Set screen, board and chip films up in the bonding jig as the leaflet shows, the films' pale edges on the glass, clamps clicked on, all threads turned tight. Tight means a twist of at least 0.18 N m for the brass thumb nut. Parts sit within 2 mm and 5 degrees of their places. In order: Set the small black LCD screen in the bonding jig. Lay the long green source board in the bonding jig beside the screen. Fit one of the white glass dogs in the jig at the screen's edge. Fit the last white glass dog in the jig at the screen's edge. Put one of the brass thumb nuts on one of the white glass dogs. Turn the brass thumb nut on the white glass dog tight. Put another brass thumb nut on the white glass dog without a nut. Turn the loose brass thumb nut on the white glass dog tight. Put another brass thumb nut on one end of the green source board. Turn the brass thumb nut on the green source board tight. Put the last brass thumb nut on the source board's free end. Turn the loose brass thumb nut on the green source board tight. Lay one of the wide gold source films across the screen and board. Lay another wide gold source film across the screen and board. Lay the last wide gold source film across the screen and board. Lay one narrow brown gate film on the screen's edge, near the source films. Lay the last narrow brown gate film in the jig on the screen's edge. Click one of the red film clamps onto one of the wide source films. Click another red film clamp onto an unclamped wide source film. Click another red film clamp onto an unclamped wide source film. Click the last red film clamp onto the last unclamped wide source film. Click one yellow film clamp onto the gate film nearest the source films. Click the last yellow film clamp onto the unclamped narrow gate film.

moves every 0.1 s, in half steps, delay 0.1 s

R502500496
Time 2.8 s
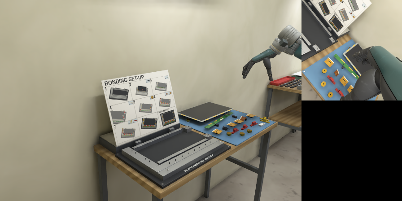C517 R627558541501600500411500546096t515488623i521606624m504606625r487607622l472604602e691523599

R502496496
R502486496e500488500
R500472498e500474500
R500460498e500464500
R502452498e500458500
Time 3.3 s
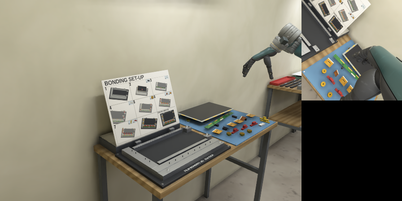C517 R627555541501600500411501546096t515488623i521606624m504606625r487607622l472604602e692521599

R502448496e500454500
R502450496e500454500
R500454496e500458500
R500460498e500462500
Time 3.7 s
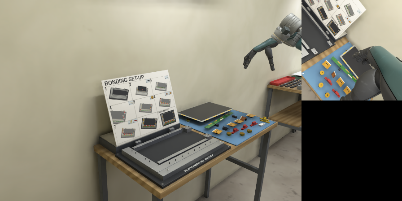C517 R627545541501600500411501546096t515488623i521606624m504606625r487607622l472604602e692511599

R502464496e498464500
R502462496e498462502
R502454496e500456500
R502454498e500458500
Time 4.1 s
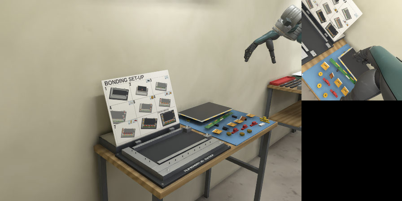C517 R627537541501600500411501546096t515488623i521606624m504606625r487607622l472604602e692503599

R502458498e500460500
R500460498e500462500
R500462496e498462500
R502458496e498460500
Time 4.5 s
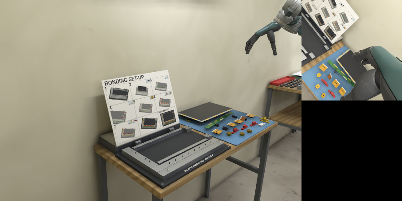C517 R627528541501600500411501546096t515488623i521606624m504606625r487607622l472604602e692494599

R502460496e498460502
R502466496e498462502
R502480496e498476502
hold
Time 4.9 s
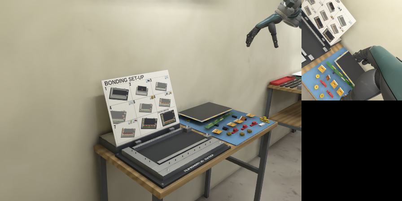C517 R627520541501600500411501546096t515488623i521606624m504606625r487607622l472604602e692485599

hold
hold
hold
hold
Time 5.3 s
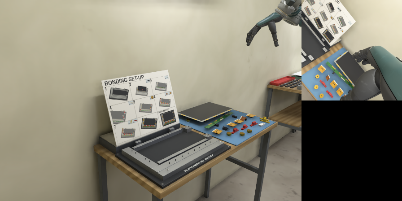C517 R627519541501600500411501546096t515488623i521606624m504606625r487607622l472604602e691484599

B501500501
B507502507
B515504517
B525507527
B533509536
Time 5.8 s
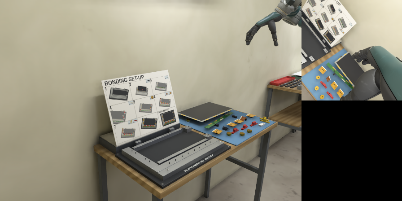C517 R624518539500600500410500545096t515488623i521606624m504606625r487607622l472604602e687484599

B540511542
R498500498 B545512548
B548514551
B549514553
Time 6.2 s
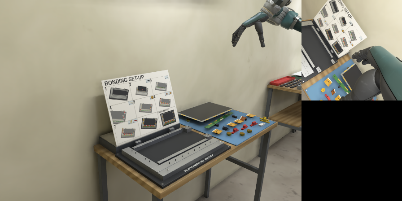C517 R604519528501600500406501534096t515488623i521606624m504606625r487607622l472604602e660484595

B548514553
B546513551
B542513546
B537511539
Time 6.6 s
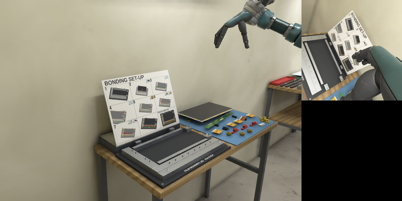C517 R580519510501600500402501519096t515488623i521606624m504606625r487607622l472604602e626484585

B529508532
B521505523
B512503514
hold
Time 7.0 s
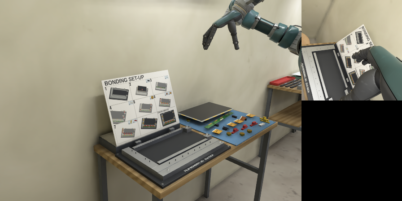C517 R567519496501600500400501509096t515488623i521606624m504606625r487607622l472604602e605484575

hold
hold
hold
hold
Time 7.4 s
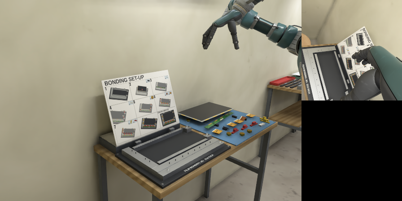C517 R567518495500600500400500508096t515488623i521606624m504606625r487607622l472604602e604484575

hold
hold
hold
hold
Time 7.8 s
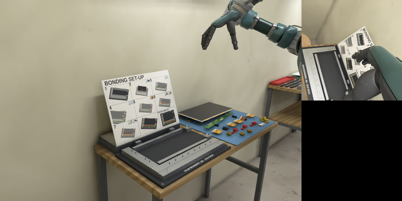C517 R566519495501600500400501508096t515488623i521606624m504606625r487607622l472604602e603484574

R504500498
R504504494496500496500
R509510489492502493500
R513516485487502487500
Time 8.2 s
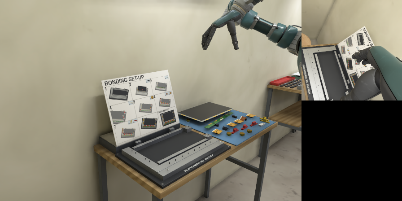C517 R567519495501600499400502508096t515488623i521606624m504606625r487607622l472604602e603485575

R521520481481502483500
R526524474477504477500
R534526470472506474500e491534509
R540524463466508468500e491540513
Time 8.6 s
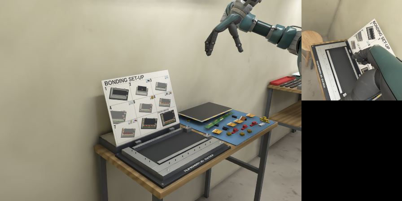C517 R571523491513598486401515509096t515488623i521606624m504606625r487607622l472604602e602490576

R547520457461508460500e491546515
R555514452457510455500e491552515
R563504450453514449500
R569492450450516441500
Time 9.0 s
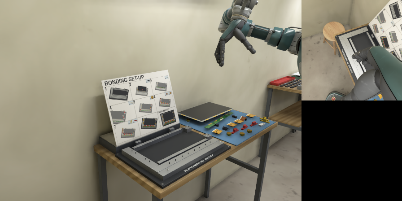C517 R581527481536584459410543507096t515488623i521606624m504606625r487607622l472604602e600498578

R569478454450518433500
R568462460449520425500
R562448468451522417500
R553434479452522409500
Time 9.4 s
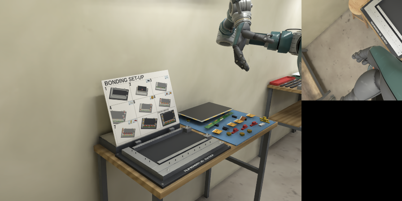C517 R596521471558540429439579495096t515488623i521606624m504606625r487607622l472604602e599513582

R538422494454522401500
R521414509455520393500
R502410526459516384500
R483412543462512376500e535600520
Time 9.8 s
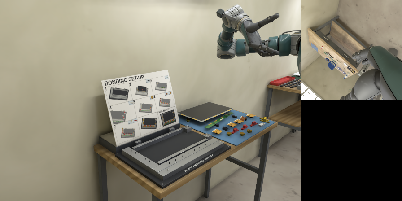C517 R603503469549473417501595470096t515488623i521606624m504606625r487607622l472604602e601531586

R464420560464506372500e543602517
R445432576464500368500e551600517
R427450589464492366500e557596516
R416474599463484364500e565594518
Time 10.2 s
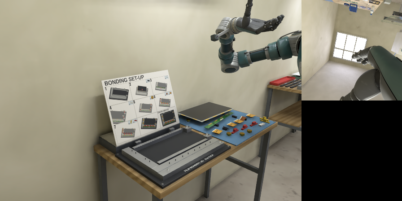C517 R594485481496430429570549447096t515488623i521606624m504606625r487607622l472604602e610550590

R411498608461476362500e575592517
R409522612457472362500
R413548614454466367500
R423570611448462369500
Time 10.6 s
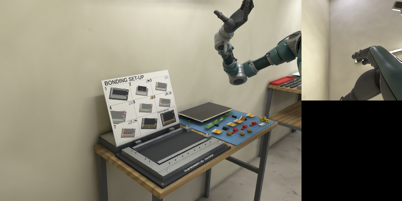C517 R573484504439446442579454459096t515488623i521606624m504606625r487607622l472604602e624567594

R434588606444458373500
R448604597438458376500
R460614593434460380500
R470624594435470386500
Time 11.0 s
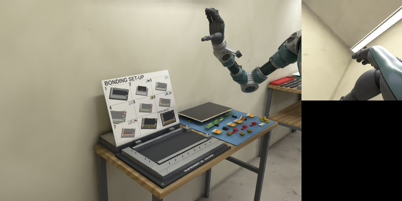C517 R558503527426488433511401506096t515488623i521606624m504606625r487607622l472604602e644579598

R472636604441484391500e603530506
R477648618448500397500e598522504
R490654631456512403500e594516500
R510654636460520408500e592514494
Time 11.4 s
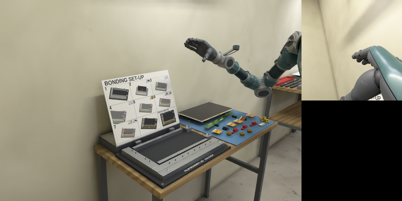C517 R553532549436511424438434542096t515488623i521606624m504606625r487607622l472604602e664585599

R534650634460524412500e590506494
R560646631459528416500e590500496
R582636627459530420500e590492496
R600622620461532426500e586486499
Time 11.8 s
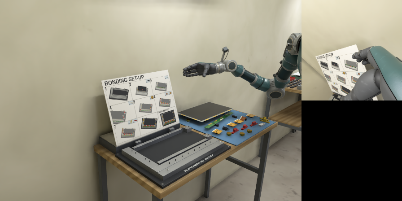C517 R559564577437528427424497565096t515488623i521606624m504606625r487607622l472604602e683587598

R613604611464534430500e582478501
R622590599464536434500e578474501
R628572588468536440500e572470500
R629558576470536444500
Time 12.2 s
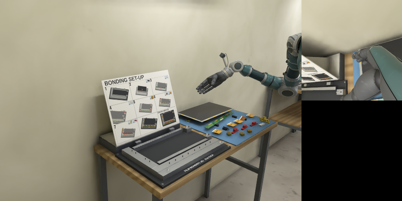C517 R582587601438540433453550573096t515488623i521606624m504606625r487607622l472604602e701583597

R628544566475536447500
R624532558477534451500
R617520549481532455500
R611512541484528461500
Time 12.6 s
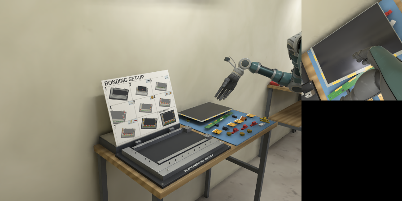C517 R609597616438550440496574567096t515488623i521606624m504606625r487607622l472604602e714576596

R600504534486526465500
R590498526488524469500e534466504
R579494521490522473500e530468506
R569492518493518476500e524472505
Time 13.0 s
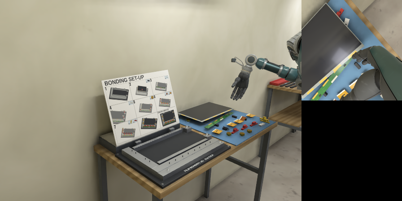C517 R630599623441560446528578555096t515488623i521606624m504606625r487607622l472604602e723570596

R557490512493516480500
R543490509495512484500
R532494506497508488500
R520496503498506492500
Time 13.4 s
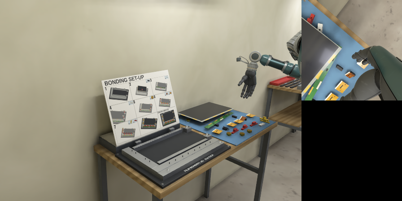C517 R643597627443565450546576547096t515488623i521606624m504606625r487607622l472604602e728566596

R508498500
R502498498500500498500
hold
hold
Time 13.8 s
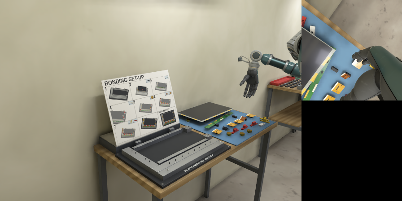C517 R646597627444567450550575544096t515488623i521606624m504606625r487607622l472604602e729565596

hold
hold
hold
R498500496
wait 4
Ri501500500r500494501l500499501
Ri502500500m501500500r500467498l502482507
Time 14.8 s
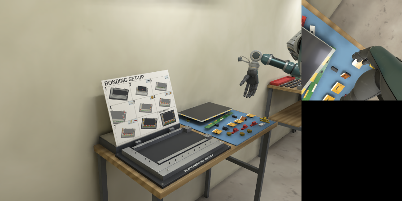C517 R646597627445567450550574545096t515488623i521606624m504606625r487607622l472604602e729565596

Rm502500500r502439474l505451500
Ri502500500r502446453l507438474
Rr504472453l505458452
Rr502494474l503486463
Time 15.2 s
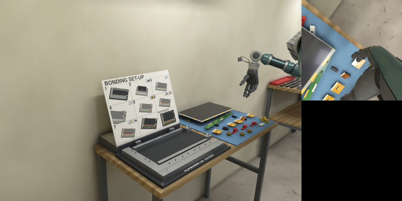C517 R646597627445567450550574545096t515488623i523606624m506606625r489546596l476552601e729565596

Rr500499492l500502483
Rr500500495l501501494
R493502508502500498500t500505501i500492501m500495500
R480508527504500494500t500510501i500486501m500489500
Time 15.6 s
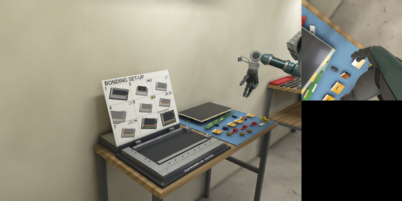C517 R646597627445567450550574545096t515488623i524605624m506606625r490540569l478539562e729565596

R463516550507500492500t500511501i500486500m500488500r500500499
R450524571509500489500t500513500i500489500m500488500
R445530586509502489500t500512500i500488500m500488500
R445536590507502492500t500512500i500487500m500488500e434472562
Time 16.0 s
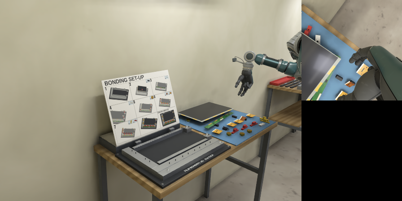C517 R640600637448572453553570548075t515501624i524589625m506593625r490540567l479539560e721562605

R453542589504500498500t500513500i500488500m500488500e437476552
R467550586498500506500t500511500i500488500m501488500e440488538
R483552573493502510500t500510500i500488500m501488500
R497548548491502513500t500509500i500495500m500488500
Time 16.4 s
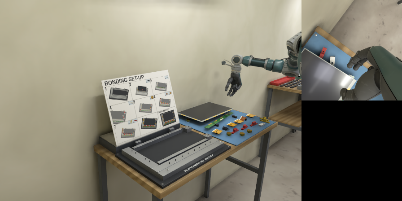C517 R630609656450573454555568549044t515516624i524573625m506577625r490540567l479539560e708558616

R505534524493500510500t500510500i500496500m500495500
R506518508496500506500t500503500m500495500
Rt500504500
Rt500507498i499495499m500495498r500501499l500500499
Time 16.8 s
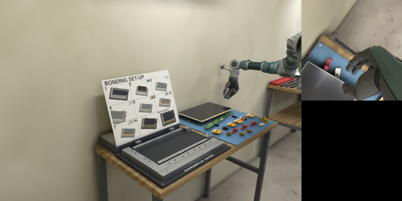C517 R630617664445567450550574545025t515526624i524565626m507567625r490540567l479539560e704560616

Rt500501500i500499500m500499500l500501500
Rt500500501i500501500
Rt500498501
R502498498m500501500
Rl500499500
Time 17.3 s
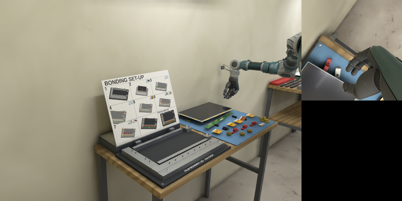C517 R630617664445567451550574545021t515529625i524565625m507565625r490541566l479540560e704560616

R502498496
hold
hold
R485514487
R470532476
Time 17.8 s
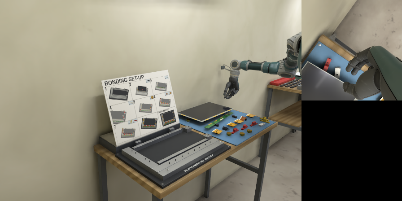C517 R630617663445567451550574545021t515529625i524565625m507565625r490541566l479539560e704560616

R462548470
R466552472
R475544478500502502500
R481528481
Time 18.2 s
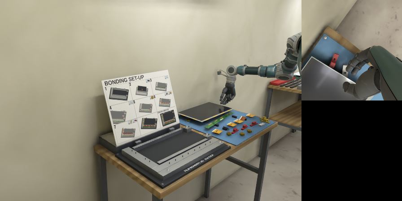C517 R623627658445567450550574544021t515529625i524565625m507565625r490541566l479539560e700563615

R481512481
R479502477
R476498475
R478498475
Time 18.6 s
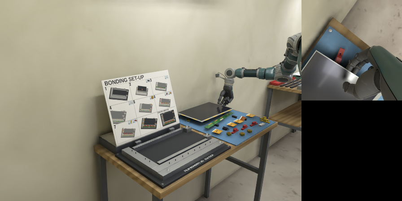C517 R619630654444567451550574544021t515529625i524565625m507565625r490541566l479539560e698566614

R487498485
R496498492
R500498498
Ri500498500
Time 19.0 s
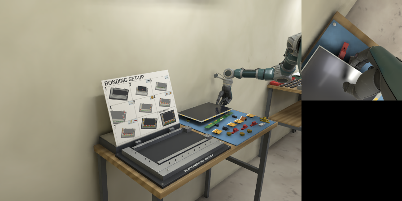C517 R616630652444567451550574544022t515529625i524566625m507565625r490541566l479539560e697567614

hold
R500500496
R500502496
R498502494
R496500492
